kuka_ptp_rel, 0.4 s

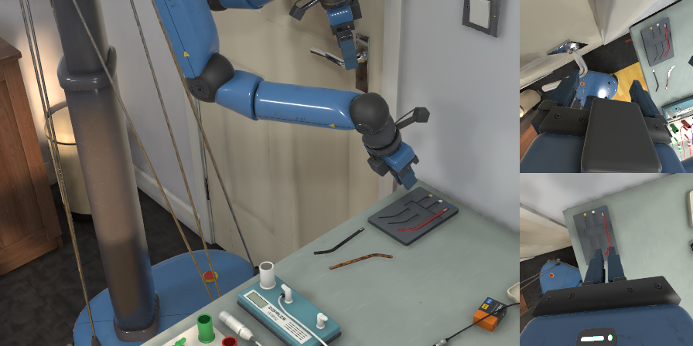R joints 26 8 84 23 -77 121, 535 -339 933, 40 24 -89, 51 -86 0, 12. L joints -39 16 105 -8 -111 35, 459 -50 1078, 21 0 -98, 0 -100 0, 94. Torso joints 845. Camera 209 -1690 1947, 2 81 -58, 100 -6 -6

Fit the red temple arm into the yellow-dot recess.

R: PTP_REL {A1 -3.76, A2 7.68, A3 -20.53, A4 11.52, A5 14.94, A6 -10.82}
L: PTP_REL {A1 -3.27, A2 2.39, A3 -3.55, A4 -0.53, A5 0.76, A6 3.18}
